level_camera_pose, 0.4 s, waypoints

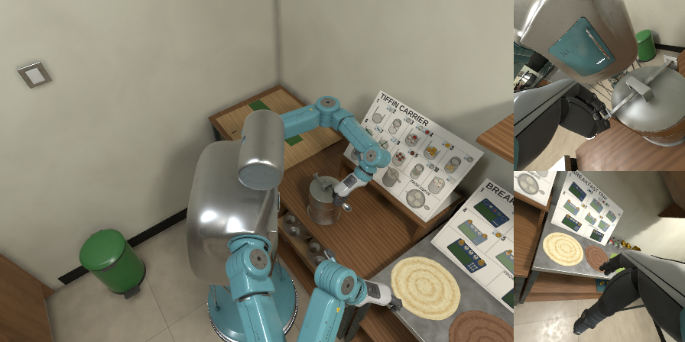R 214 896 300, 0 100 0, 100 0 -4, 96, tips 15 -12 123, 21 106 124, 4 106 125. L 225 1022 717, -1 100 3, 88 0 48, 4, tips 15 -36 124, 24 -55 126, 6 -54 125. Base. Camera 1947, -6 75 65, 100 9 0
R553724325500600500600500496096t500500500i500500500m500500500 L556755429499600503588500548004t500500500i500500500m500500500 B500500500

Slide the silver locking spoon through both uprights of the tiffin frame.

L556755429499600503588500548002
